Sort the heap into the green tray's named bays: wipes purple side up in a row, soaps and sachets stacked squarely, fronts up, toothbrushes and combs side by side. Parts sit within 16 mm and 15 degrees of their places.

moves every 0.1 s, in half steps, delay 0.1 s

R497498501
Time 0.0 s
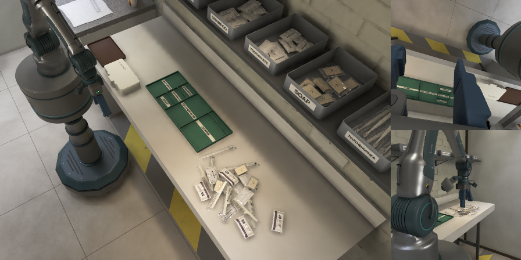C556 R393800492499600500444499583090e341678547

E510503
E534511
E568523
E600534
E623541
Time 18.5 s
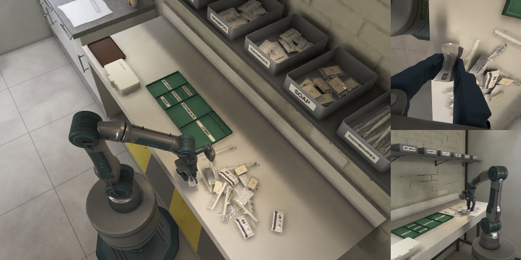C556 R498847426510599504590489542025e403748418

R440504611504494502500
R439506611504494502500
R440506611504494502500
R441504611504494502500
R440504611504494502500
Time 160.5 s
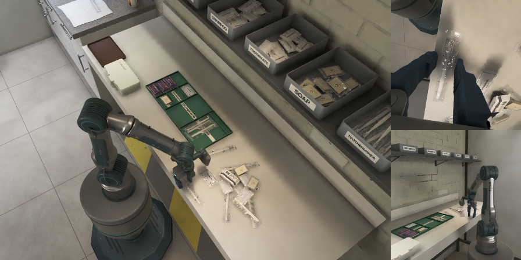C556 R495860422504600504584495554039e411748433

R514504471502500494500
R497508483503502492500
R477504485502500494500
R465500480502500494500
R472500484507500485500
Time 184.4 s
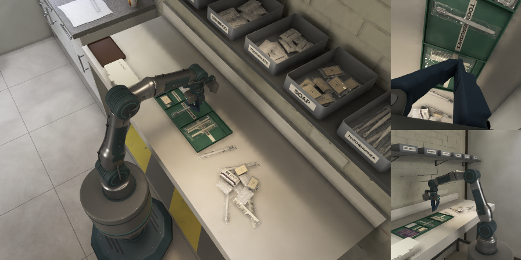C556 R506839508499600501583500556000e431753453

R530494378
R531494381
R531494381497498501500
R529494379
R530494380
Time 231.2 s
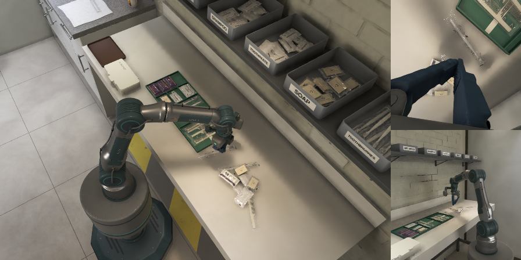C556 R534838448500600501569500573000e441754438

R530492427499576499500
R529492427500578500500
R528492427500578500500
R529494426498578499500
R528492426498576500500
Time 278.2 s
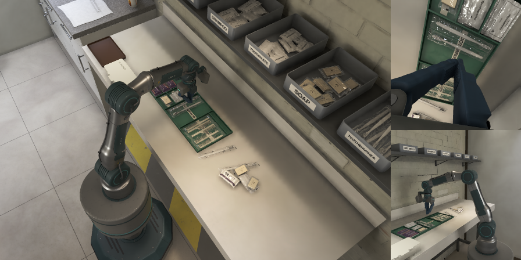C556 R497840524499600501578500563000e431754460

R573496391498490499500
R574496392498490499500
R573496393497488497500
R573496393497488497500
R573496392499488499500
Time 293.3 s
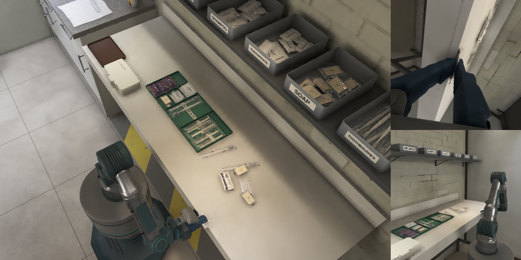C556 R512861378576541550535409522001e431759395

hold
hold
hold
hold
hold
R505470508489500514500
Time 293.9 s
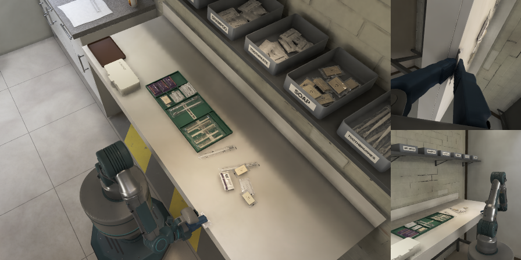C556 R512861378576542550535409522001e431759395

R510438521480500530500
R518418550468494546500
R518428571461486556500
R506448595463468545500
R488472612472450529500
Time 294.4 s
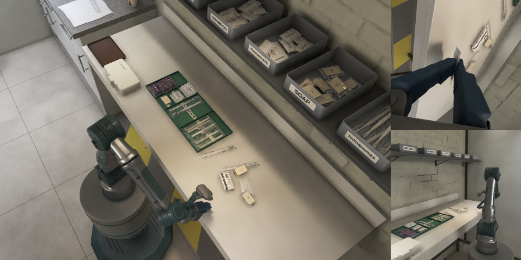C556 R516847389553575540560434545001e423750417

R474492622479438519500
R470498627483434514500
R468500629483432511500
R468498629485432509500
R467498628484432507500
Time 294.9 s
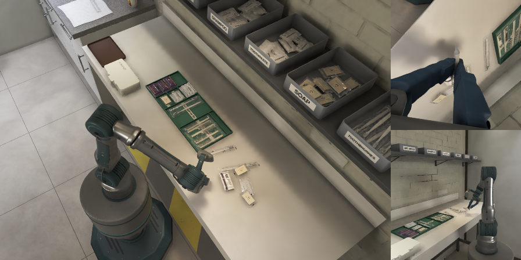C556 R510845421517589541531455584001e419749428

R466500628483432505500
R466500628482432501500
R467500628482432499500
R468500628484432497500
R468500628485432495500
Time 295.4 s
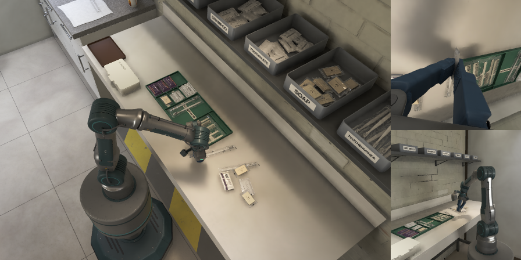C556 R503845454494596526476473593001e418748434

R467500628485432493500
R465500629484432491500
R466500627486434489500
R467500627490434487500
R466502626492432486500
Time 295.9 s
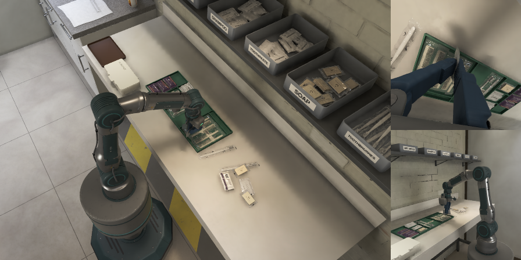C556 R496845487493600505425491566001e420749441

R468502626492432483500
R468502626494434482500
R468502626496434482500
R468502623499432482500
R469502623501432482500
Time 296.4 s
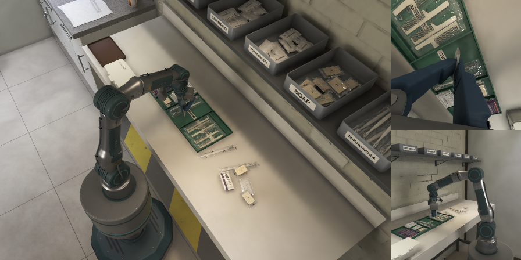C556 R489845520510600498401510512001e422750452

R468502624503432482500
R469504622505434482500
R473506611507440485500
R479514592508448488500
R486532557506466492500
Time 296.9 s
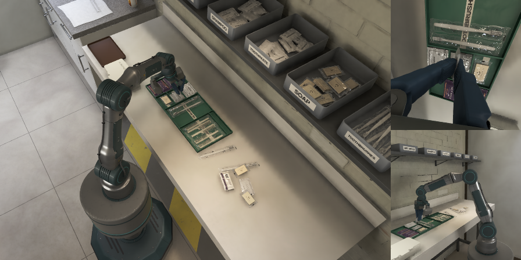C556 R482846551524597511413526457001e422753463

R494546524505484496500
R498544503
R499530497502498501500
R500514496
hold
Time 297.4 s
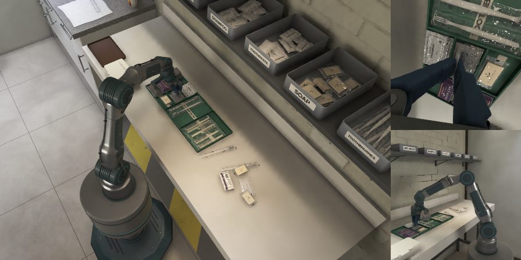C556 R480855557525596516420530448001e423755468

hold
hold
hold
hold
R499498494
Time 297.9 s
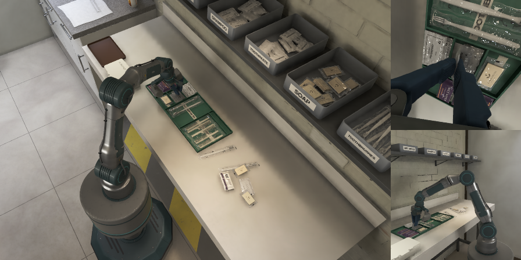C556 R480855557525596516420529448001e424755468

R500498493
R500496496
hold
hold
R499498497500500500506
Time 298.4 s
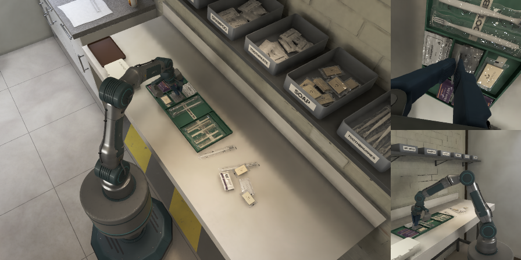C556 R481855556525596516420529448001e424755468

hold
R499498497500500500503
hold
R499496497500500500534
hold
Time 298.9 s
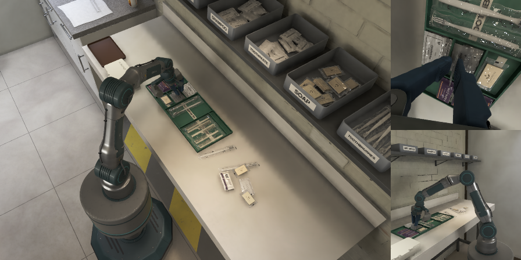C556 R481855556525596516420529448007e424755468

hold
hold
hold
R499498497
hold
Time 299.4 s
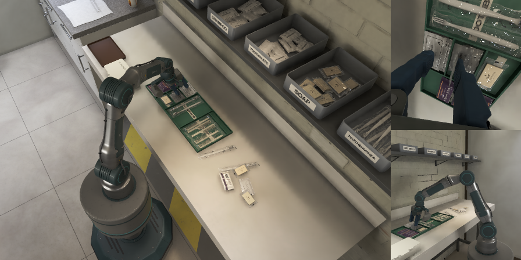C556 R481855556525596516420529448046e424755468

R493502493
R483506486
R476504482498500503500
R473500483495500508500
R473498483492500512500
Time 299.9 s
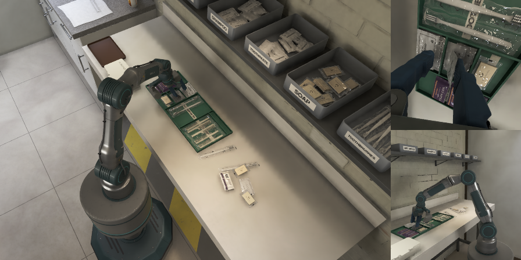C556 R477856554523596515419527448046e423755467

R473500483492500512500
R479488484495500511500
R486474489496500509500
R503454499493500510500
R520440510490500515500
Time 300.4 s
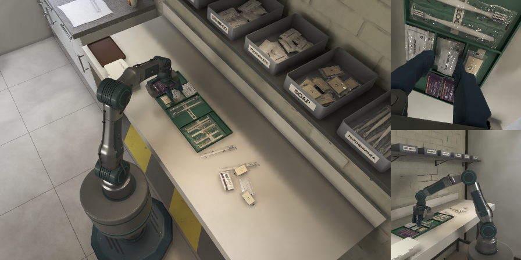C556 R472853551514599509417517447046e422754466

R532438516488500518500
R536444518487500520500
R525464513490498515500
R511484505
hold
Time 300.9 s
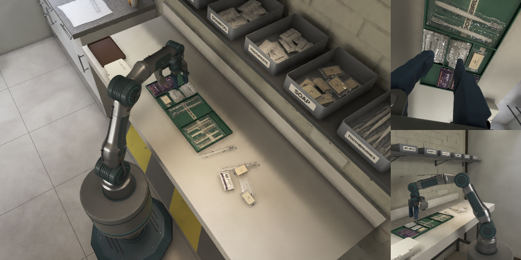C556 R479841555500600500416500446046e430759474

hold
hold
R517498466500518500511
R535496432500538500500
R548492400500554500500
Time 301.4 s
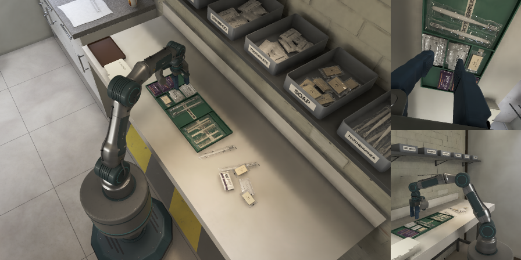C556 R481841551500600500412500453046e430759474

R551492389500562500500
R556494382500564500500
R557494382500564500500
R558494380498566500500
R558494380498566500500
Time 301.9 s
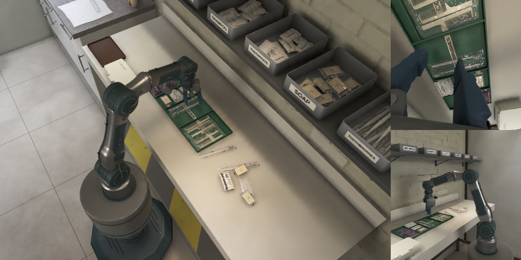C556 R495840523499600501400499507057e429753458

R558494380498566500500
R557494383498566499500
R556494382497564499500
R557494382499564498500
R557494381499566498500
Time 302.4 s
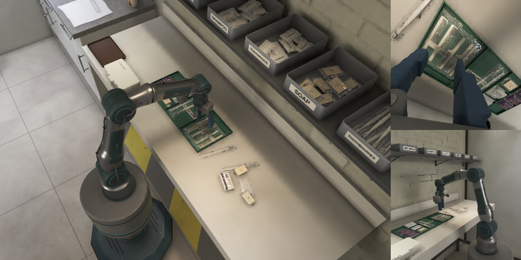C556 R510839492499600501421499561057e429751448

R558494381497566500500
R557494382497566500500
R558494382497564500500
R557494381498564499500
R556494380498566499500
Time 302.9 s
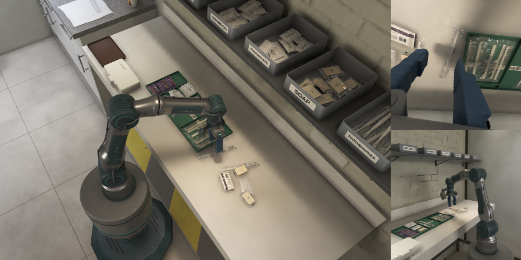C556 R525838462499600501469499595057e434752441

R556494383498566499500
R557494383496566499500
R556494383496566500500
R557494384498564498500
R558494382498564498500
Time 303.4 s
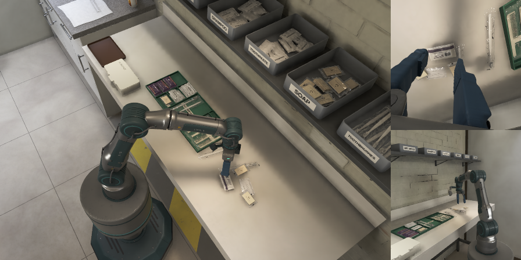C556 R540837431499600501528500596057e445755434

R556494383497566499500
R557494383497566499500
R556494387499562498500
R545496405499552498500
R532496429499540499500
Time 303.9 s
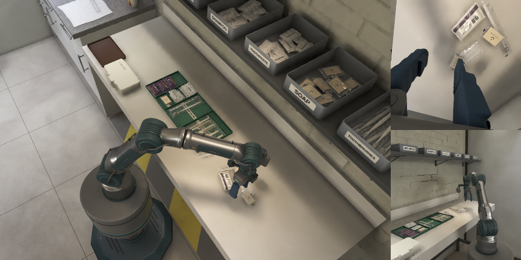C556 R555836401499600501576500565057e460764423

R517496462498522499500
R505496486498508499500
hold
hold
hold
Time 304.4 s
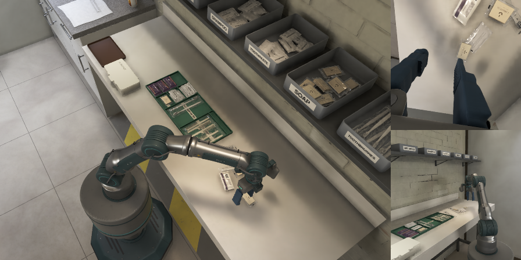C556 R558836394500600500584500554057e466769418

hold
R497496505
hold
hold
hold
R516524508502500497497
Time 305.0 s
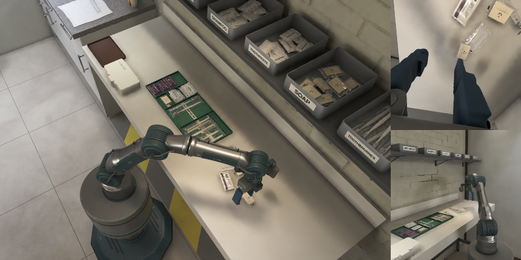C556 R558836394500600500584500554057e466769418

R536552518504498493500
R550576525505498492500
R550578523507498490500
R535568516
R516554508502500494500
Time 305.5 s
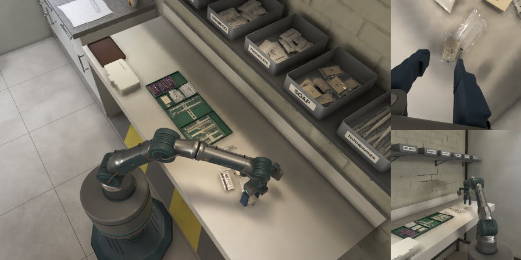C556 R569852399505600504583493555054e472774418

R504546505
R499540502
R500526500
hold
R497500501
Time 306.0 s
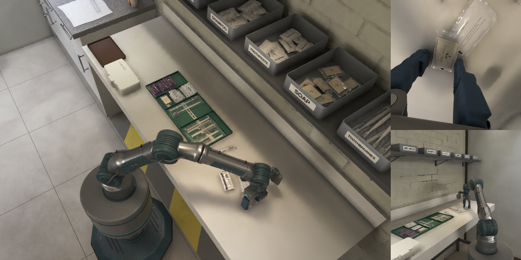C556 R570862400507600505583492555054e475776418

hold
R497500501501498498492
R496500499
R489500495500500500500
R470500480
R443500462
R418500446
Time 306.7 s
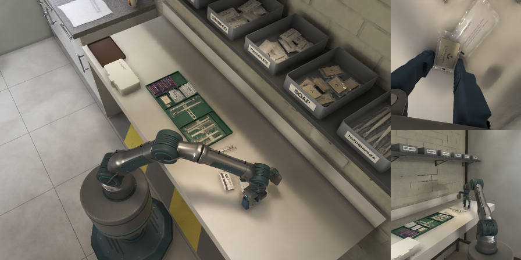C556 R568862399507600504583492555045e473775418

R413500442
R413502442500502500500
R415502444
R415502444
R414502442
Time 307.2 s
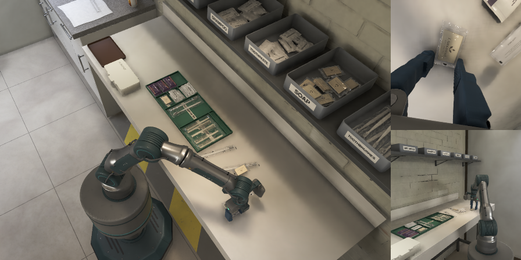C556 R548862384507600505584492554045e459765414

R420502448
R432502458
R459502476
R482502491
hold
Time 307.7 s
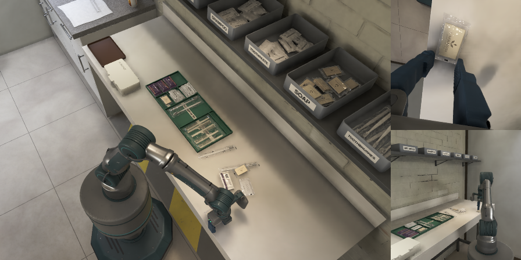C556 R530862373507600505584492554045e448760411

hold
R501496503497500501506
R502490504496500502500
R503488502498500503500
R498492506
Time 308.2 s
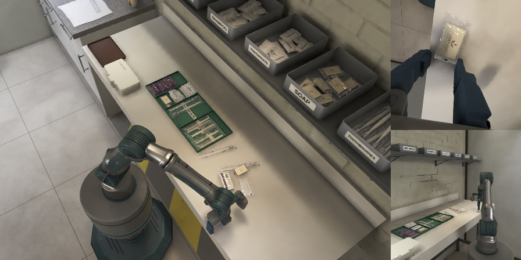C556 R530861373505600503584494554051e449760412

R485496526
R471496548
R468500546501500496500
R473508527504500493495
R475506505
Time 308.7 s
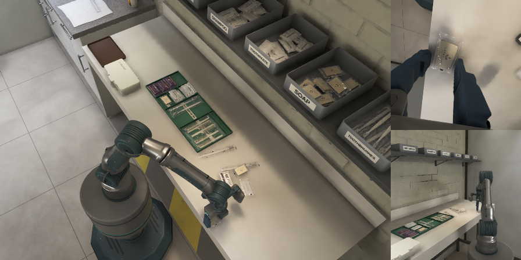C556 R526861380505600503584494554051e444757416

R477502492
R476502489
R474502488501502498500
R480500490509500487500
R489502495517500473500
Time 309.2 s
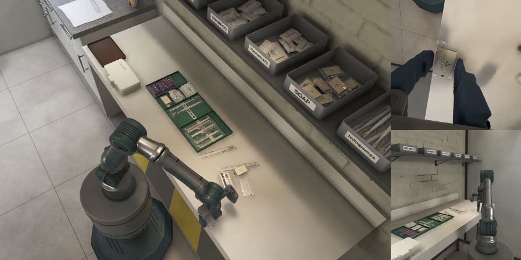C556 R521862379507600504584492554046e440755416

R493500496523500465500
R495500497524500463500
R497500498520500465500
R497500498517500470500
R497500498509500482500
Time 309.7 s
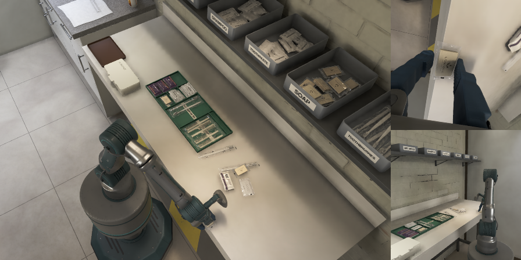C556 R520862379535591523577458549046e432753413

R497500498504500493487
hold
hold
hold
hold
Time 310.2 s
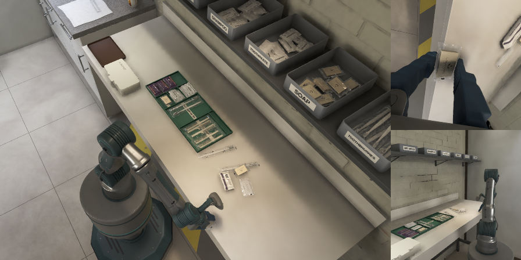C556 R520862378543586528573449546037e431753412

R492500495
R483500489
R479500489
R479500489
R484500492
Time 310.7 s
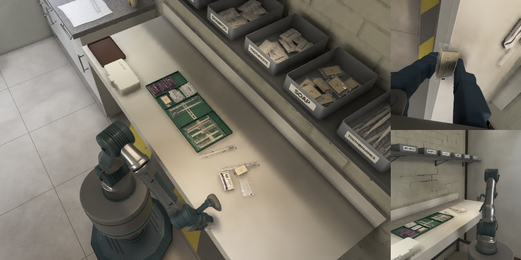C556 R517862377542586527573450546033e430753412

hold
hold
R497498501500500500500
hold
hold
